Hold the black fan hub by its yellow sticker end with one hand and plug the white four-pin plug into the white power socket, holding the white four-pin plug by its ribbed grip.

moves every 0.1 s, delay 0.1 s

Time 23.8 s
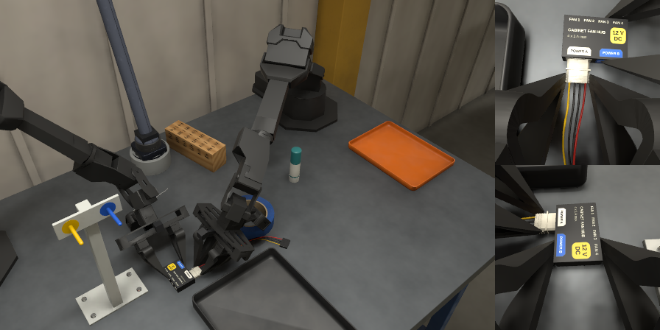C541 R464694385546565439419503441039 L475693386453582467438495578022

R503506516503494501500 L461485504495507503500
R505506522503492501500 L447483510495510504500
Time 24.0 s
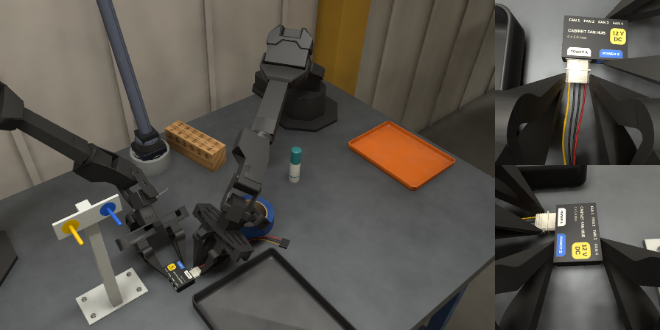C541 R464694385546565440419503442039 L475693385453582467438496578022

R506506528503490501500 L433481516495512504500
R507506533503488501500 L421479521495514505500
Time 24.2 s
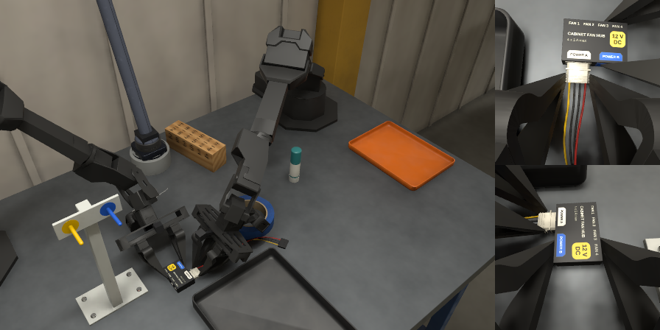C541 R464695385545566440419503442039 L474693385452582467439496579022

R507506535 L420478523495514505500
R507506535503487500500 L421478525
